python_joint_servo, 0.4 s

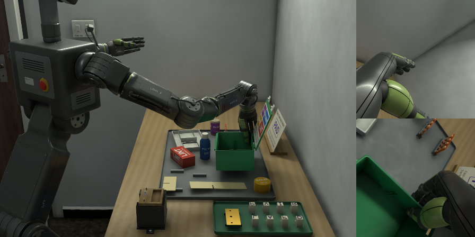R joints 41 51 -23 61 61 -79 -50, 510 -519 80, -19 -32 -93, 76 56 -35, 0, tips 16 41 123, 22 54 125, 2 52 124, -12 49 122, -28 51 109. L joints 27 13 -28 137 6 -61 113, 465 4 429, 42 -90 8, -91 -42 0, 96, tips 15 12 123, 21 -106 124, 4 -106 125, -13 -107 122, -28 -104 102. Torso joints 447. Base. Camera -907 -1270 778, 74 57 -35, 61 -79 -2
right.servo_j([0.724, 0.893, -0.407, 1.060, 1.063, -1.381, -0.875])
right.gripper.move(0.000)
right.move_thumb(0.016, 0.041, 0.123)
right.move_index(0.022, 0.054, 0.125)
right.move_middle(0.002, 0.052, 0.124)
right.move_ring(-0.012, 0.049, 0.122)
right.move_little(-0.028, 0.051, 0.109)
left.servo_j([0.476, 0.223, -0.490, 2.394, 0.097, -1.057, 1.980])
left.gripper.move(0.096)
left.move_thumb(0.015, 0.012, 0.123)
left.move_index(0.021, -0.106, 0.124)
left.move_middle(0.004, -0.106, 0.125)
left.move_ring(-0.013, -0.107, 0.122)
left.move_little(-0.028, -0.104, 0.102)
torso.move(0.447)
base.move(0.000, 0.000, 0.000)

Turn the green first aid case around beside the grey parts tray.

right.servo_j([0.705, 0.868, -0.420, 1.043, 1.072, -1.360, -0.948])
right.move_thumb(0.020, 0.079, 0.102)
right.move_index(0.019, 0.031, 0.113)
right.move_middle(0.005, 0.039, 0.115)
right.move_little(-0.028, 0.052, 0.109)
